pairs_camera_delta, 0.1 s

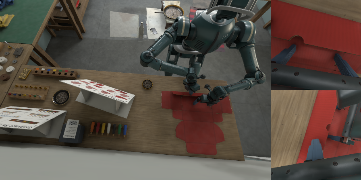R 425 21 922, 33 60 73, 43 59 -68, 0. L 513 109 930, -3 46 88, 100 8 -1, 110. Base. Camera 906, 2 -37 -93

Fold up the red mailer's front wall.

R: position x=-8 y=-19 z=-1 rotation rx=-0.6 ry=-7.4 rz=-5.2 | L: position x=+1 y=+8 z=+19 rotation rx=+0.5 ry=-0.3 rz=+0.3 grip=+1 | base forward=+0 left=+0 turn_left=+0.0
